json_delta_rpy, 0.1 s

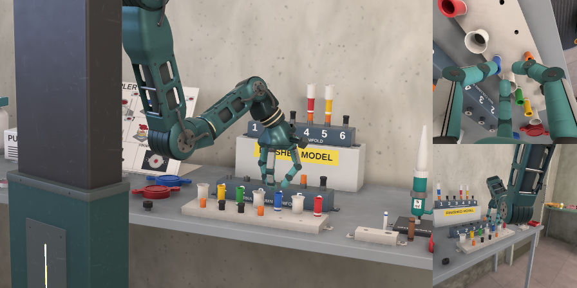R 473 -99 96, 1 0 -100, -71 70 0, 25, tips 0 -21 152, 18 10 152, -17 10 152. Base. Camera -1019 -1038 551, 78 59 -20, 61 -79 3

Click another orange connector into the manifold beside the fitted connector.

{"arm": {"position": {"x": -12.2, "y": 3.0, "z": -12.1}, "grip": 0.18}}
